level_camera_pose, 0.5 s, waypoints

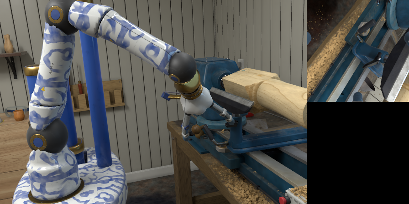R 135 270 882, 29 72 63, 75 -58 32, 142, tips 0 -82 147, 71 41 147, -71 41 147. Camera 1348, -2 23 97, 100 8 0
R534567471529572563575442532142t500500500i500500500m500500500

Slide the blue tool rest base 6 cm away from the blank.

R539583467529529591548413513142
